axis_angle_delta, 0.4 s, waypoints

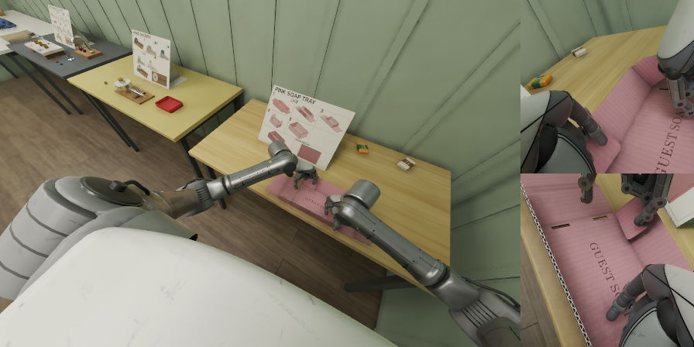R 483 -100 833, -37 -17 -91, 82 40 -41, 44, tips 12 8 133, 17 90 134, 7 47 80, -11 43 72. L 588 42 846, -14 -22 -96, -69 72 -6, 46, tips 12 -8 133, 16 -93 135, 7 -47 81, -11 -43 72. Base. Camera 114 34 1523, 52 27 -81, 46 -89 0

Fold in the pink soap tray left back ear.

right position: -0.1 -0.4 -1.2; rotation: -0.70 0.64 -0.32 1.4; gripper: 6.0; thumb: 0.0 0.0 0.0; index: -0.4 3.5 -0.7; middle: 0.0 0.0 0.0; ring: 0.1 0.0 0.0
left position: -3.0 -0.3 5.1; rotation: 0.74 0.67 -0.10 2.7; gripper: 4.6; thumb: 0.0 0.0 0.0; index: 0.0 -0.1 0.0; middle: 0.0 0.0 0.0; ring: 0.0 0.0 0.0
base: 0.0 0.0 0.0
